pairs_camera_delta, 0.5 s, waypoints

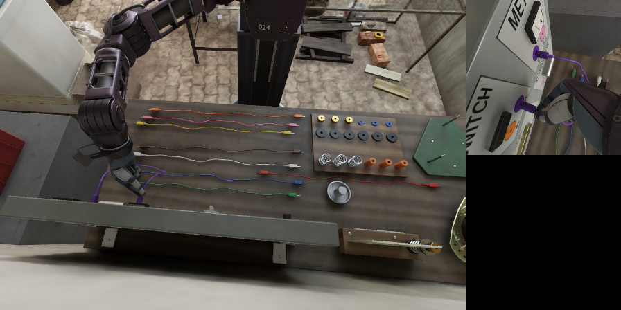R -229 91 534, 54 79 30, -68 21 70, 0, tips 12 31 105, 14 46 106, 6 36 63, -8 34 56, -18 33 50. Base. Camera 739, -3 -36 -93

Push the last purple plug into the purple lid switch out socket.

position x=+0 y=+11 z=-7 grip=+1 thumb thumb_x=+1 thumb_y=+8 thumb_z=-2 index index_x=+1 index_y=-9 index_z=-3 middle middle_x=+0 middle_y=+0 middle_z=-5 ring ring_x=+0 ring_y=+0 ring_z=-3 little little_x=+1 little_y=+0 little_z=-4 | base forward=+0 left=+0 turn_left=+0.0
